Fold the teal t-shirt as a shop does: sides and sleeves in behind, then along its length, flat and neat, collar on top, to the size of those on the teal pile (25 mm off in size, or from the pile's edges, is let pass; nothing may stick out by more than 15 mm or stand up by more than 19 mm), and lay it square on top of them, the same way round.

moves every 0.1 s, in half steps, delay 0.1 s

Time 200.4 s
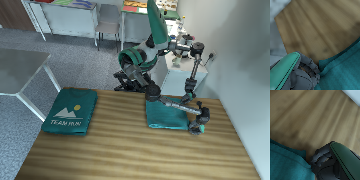C550 R627702340459591505590541490000t516549620i527550623m504554623r488552622l472554609e548648370 L624701395459591501409459502000t518455621i523442625m504442625r487446622l472444610e647626474

hold
Ri494487494m501493497 Lr500501500
Rt505521488i497485492r500499500 Lt503475487i500520492m500509496
R499508497
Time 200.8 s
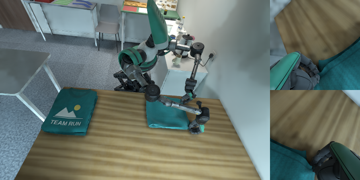C550 R627702340459591505590541490000t514550619i524550624m504555624r488550622l472552609e547648369 L625701395459591501409459502000t516455621i519441625m505443625r487447622l472445610e647626474

Ri495487493 L497506501l500501500
Ri494488494 Lm500510496
L500506500t501474486r500501500
Ri498485493m501491497
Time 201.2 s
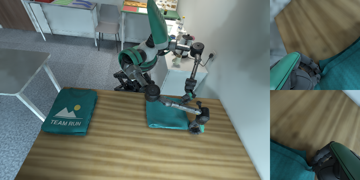C550 R627702340459591504591541490000t512550619i520550624m504555624r488550622l472552609e547649369 L624701395459591501409459502000t518455621i524442625m504443625r487448622l472446610e647626474

Rt508521488l500499500 Li496520491l501501500
Lm501510495
Rr500499500
Lt500473485i492519492
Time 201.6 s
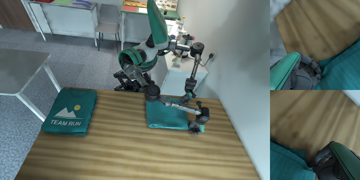C550 R627702340459591504591541490000t512550620i522549623m504555625r488550622l472551609e547648369 L624701395459591501409459502000t520455622i528443625m504443625r487448622l473447610e647626474

Rt507522488
hold
Li497521491
Ri498486493m500490496 Lr500501500
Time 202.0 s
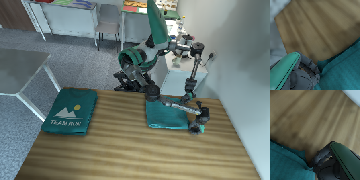C550 R627702340459591504591541490000t512550620i522549624m504555625r488549622l472551609e547648369 L624701395459591501409459502000t517455621i521442626m504444625r487448622l473447610e647626474

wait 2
Rl500499500
hold
Ri499485492
hold
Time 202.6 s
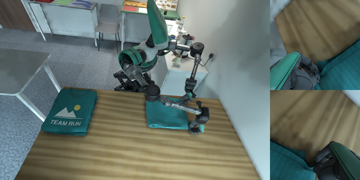C550 R627702340459591504591541490000t511550620i520549624m503555625r488549622l472550609e547648369 L624701395459591501409459502000t517455622i520442626m504444625r487449622l473447610e647626474

hold
Rt508523487i498486493r500499500
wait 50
R502508496501500498500 L502506501501500498500
R506506496502500496500t507517492i499489495m501493497r500502500l500502500 L506506500500500496500t502479490i499517493m501507497r500498500l499499500
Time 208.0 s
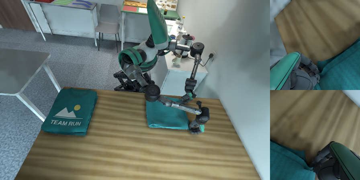C550 R627702340460591504591541490000t511550620i521549624m503554625r488548622l472550609e547649369 L625701395460591501409460502000t517455622i520442626m504444625r487449622l473447610e647626474

R510506496500500496500t505501500i500500499m501499499r500507500l500506500 L509506499500500494500t500494498i500508497m500502499r500494500l499495500
R512504496500500496500t505490504i501506501m500502500r500509500l500508500 L511506500500500494500t499508502i501501499m500498500r500492500l500495500
R512504496500500494500t505481504i501514501m500508500r500509500l500510500 L511504500500500494500t499514503i501496500m500493501r501491500l500492500
R512502498500500494500t505483505i500510502m501503501r500505500l500505500 L511504500500500494500t498512503i501499500m500496501r500496500l500495500
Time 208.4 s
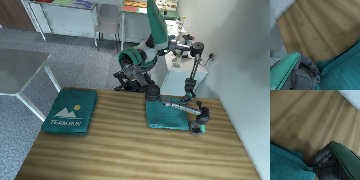C550 R629702339463593504592537490000t513543622i521554624m503555624r488556622l472558609e548649370 L626701395463593501407463502003t516461623i521443625m504442625r487442622l472442610e647626474

R510500497499500493500t504481502i500513501m501510501r500507500l500508500 L507500499500500494500t498515501i500492500m500491500r500493500l500491500
R509500499499500493500t501493501i500511502r500504500l501504500 L507500499500500494500t498509501i500494501m500498500r500498500l500496500
R507500499500500494500t500493500i500517501m500514501r500509500l500509500 L507500499500500494500t499513500i500488501m500494500r500493500l500493500
R507500499500500494500t499501500i500513502m500509501r500504500l500503500 L506500500500500494500t499507500i500491501m500499500r500497500l500497500
